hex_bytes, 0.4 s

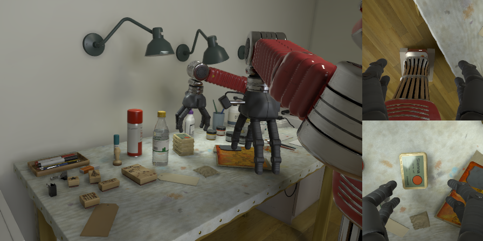R 58 280 1085, -4 99 10, 93 0 38, 94, tips 19 -55 147, 18 54 147, -18 54 146, -18 -55 147. L 175 210 582, 0 100 0, -15 0 99, 126, tips 18 74 147, 18 -74 147, -18 -74 147, -18 74 147. Camera 401, 1 23 97, 100 -5 0

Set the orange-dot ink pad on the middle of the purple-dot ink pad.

59C99674C8008008000008007408028008AE8038008B2803800752803800800800800800800000800800800800800800800800800800800800
